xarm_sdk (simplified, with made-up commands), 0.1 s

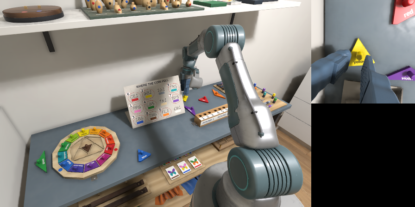R 532 -455 876, -4 2 -100, -86 50 4, 22. Base. Camera 68 364 1467, 53 -61 -59, -75 -66 1
arm.set_servo_cartesian([532.0, -454.6, 876.0, 177.5, 0.2, -120.2])
arm.set_gripper_position(208)
base.move(0.0, 0.0, 0.0)

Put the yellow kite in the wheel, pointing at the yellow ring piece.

arm.set_servo_cartesian([531.9, -454.5, 871.2, 177.5, 0.2, -120.2])
base.move(0.0, 0.1, 0.0)
